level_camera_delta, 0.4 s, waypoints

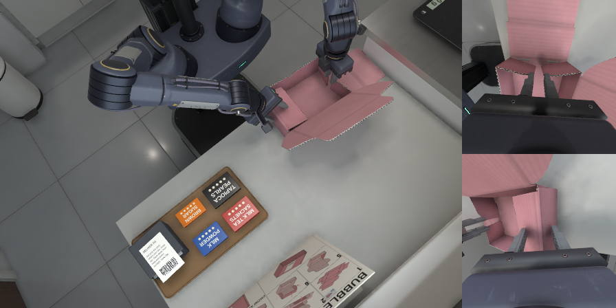R 4 986 516, 46 86 21, -73 51 -46, 51. L 175 973 621, 1 100 -1, 52 -1 -86, 20. Base. Camera 1051, -13 92 36, 99 14 0

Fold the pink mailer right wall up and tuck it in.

R502510501484504511493 L500504501501500501502 B500500501
